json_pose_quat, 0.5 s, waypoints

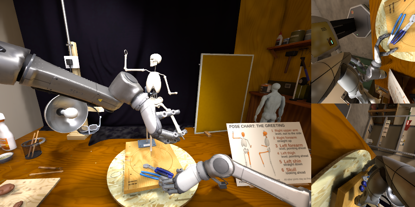R 598 -75 72, 73 44 -52, -60 77 -21, 79, tips 11 4 133, 25 99 135, -4 100 135, -17 98 132. L 545 -76 343, 28 -91 -31, 70 -3 71, 62, tips 8 13 132, 25 -83 136, 5 -47 124, -17 -68 136. Base. Head 0 15. Camera 139 -1 544, 97 0 -26, 0 -100 0
{"right": {"position": [0.598, -0.075, 0.072], "rotation": [0.484, -0.332, 0.806, 0.070], "gripper": 0.079, "thumb": [0.011, 0.004, 0.133], "index": [0.025, 0.099, 0.135], "middle": [-0.004, 0.100, 0.135], "ring": [-0.017, 0.098, 0.132]}, "left": {"position": [0.545, -0.076, 0.343], "rotation": [0.573, 0.705, 0.398, -0.125], "gripper": 0.062, "thumb": [0.008, 0.013, 0.132], "index": [0.025, -0.083, 0.136], "middle": [0.005, -0.047, 0.124], "ring": [-0.017, -0.068, 0.136]}, "base": [0.000, 0.000, 0.000], "head": [-0.001, 0.262]}

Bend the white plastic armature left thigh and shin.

{"right": {"position": [0.600, -0.078, 0.053], "rotation": [0.471, -0.352, 0.808, 0.042], "gripper": 0.077, "middle": [0.022, 0.095, 0.136], "ring": [-0.015, 0.099, 0.131]}, "left": {"position": [0.548, -0.075, 0.317], "rotation": [0.572, 0.695, 0.412, -0.142], "gripper": 0.050, "thumb": [0.015, -0.023, 0.138], "index": [0.025, -0.083, 0.135], "ring": [-0.019, -0.068, 0.136]}}
